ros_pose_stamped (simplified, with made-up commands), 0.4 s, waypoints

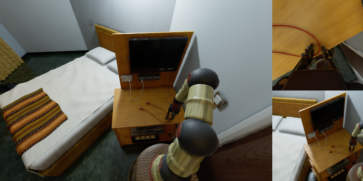R 399 -287 797, -6 8 -100, -70 -72 -1, 29. Base. Camera 52 164 1742, 63 -19 -75, -29 -96 0
pose: {position: {x: 0.3989, y: -0.2869, z: 0.7971}, orientation: {x: -0.926, y: 0.375, z: 0.041, w: 0.024}}
gripper: {position: 0.0294}
base: {forward: 0.0000, left: 0.0000, turn_left: 0.000}

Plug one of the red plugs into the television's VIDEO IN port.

pose: {position: {x: 0.4544, y: -0.2566, z: 0.8474}, orientation: {x: -0.978, y: 0.201, z: 0.014, w: 0.044}}
